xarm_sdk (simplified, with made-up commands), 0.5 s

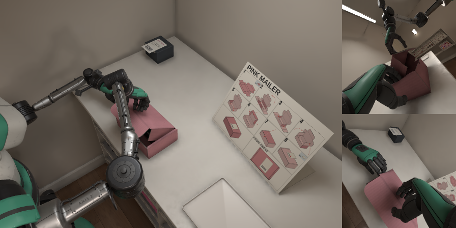R 550 78 972, -19 -9 -98, 90 37 -21, 34, tips 15 22 124, 21 71 126, 4 71 125, -12 72 121, -28 74 109. L 577 214 862, 23 -70 -68, -20 65 -74, 46, tips 15 -17 125, 21 -77 125, 4 -77 125, -12 -78 122, -27 -80 109. Base. Camera 227 -647 1820, 38 55 -75, 81 -59 -2
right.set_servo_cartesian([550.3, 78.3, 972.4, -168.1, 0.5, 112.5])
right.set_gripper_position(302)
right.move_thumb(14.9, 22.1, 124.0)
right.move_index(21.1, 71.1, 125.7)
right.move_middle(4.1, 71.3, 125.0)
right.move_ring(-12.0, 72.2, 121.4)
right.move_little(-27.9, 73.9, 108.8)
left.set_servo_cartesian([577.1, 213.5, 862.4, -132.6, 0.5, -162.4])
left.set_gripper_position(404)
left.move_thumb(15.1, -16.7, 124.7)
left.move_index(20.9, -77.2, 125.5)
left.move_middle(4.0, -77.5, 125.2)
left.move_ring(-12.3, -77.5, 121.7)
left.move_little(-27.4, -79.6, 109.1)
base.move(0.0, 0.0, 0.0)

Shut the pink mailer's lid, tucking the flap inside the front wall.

right.set_servo_cartesian([549.2, 77.6, 963.6, -181.8, 0.3, 111.9])
right.set_gripper_position(304)
right.move_thumb(15.1, 21.7, 124.0)
right.move_index(21.2, 70.4, 124.9)
right.move_middle(4.1, 71.5, 125.1)
right.move_ring(-12.0, 72.1, 121.4)
right.move_little(-28.0, 73.7, 108.8)
left.set_servo_cartesian([576.7, 213.6, 850.8, -134.1, -0.3, -162.4])
left.set_gripper_position(272)
left.move_thumb(15.3, -16.8, 124.7)
left.move_index(20.5, -75.3, 125.3)
left.move_middle(4.1, -59.7, 121.2)
left.move_ring(-12.3, -77.7, 121.7)
left.move_little(-27.5, -79.3, 109.1)
base.move(0.1, -0.1, 0.0)
